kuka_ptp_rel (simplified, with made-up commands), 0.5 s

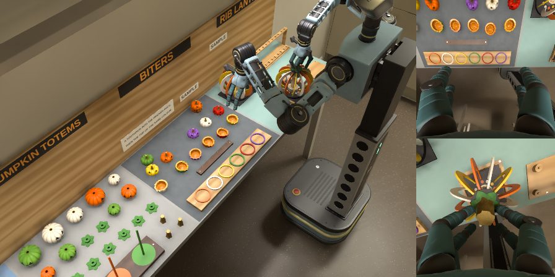R joints 99 28 -102 121 93 -79 -160, 341 -38 188, 0 0 -100, -29 -96 0, 36, tips 18 -26 131, 19 26 131, -19 26 131, -19 -26 131. L joints -61 83 88 112 98 -115 107, 338 458 340, 0 0 -100, 0 -100 0, 112, tips 19 66 131, 19 -66 131, -19 -66 131, -19 66 131. Torso joints 741. Base. Camera -385 1499 1514, 44 -50 -75, -76 -64 -2

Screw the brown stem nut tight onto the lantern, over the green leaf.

R: PTP_REL {A1 -0.21, A2 0.11, A3 -0.02, A4 0.08, A5 -0.13, A6 0.14, A7 -0.39}
R: GRIP(20.3)
R: SET_thumb({thumb_x 0.0, thumb_y 5.9, thumb_z 0.0})
R: SET_index({index_x 0.0, index_y -10.7, index_z 0.1})
R: SET_middle({middle_x 0.0, middle_y -9.3, middle_z 0.7})
R: SET_ring({ring_x 0.0, ring_y 10.3, ring_z -0.1})
L: PTP_REL {A1 -0.03, A2 -0.04, A3 -0.04, A4 0.06, A5 -0.03, A6 0.07, A7 0.01}
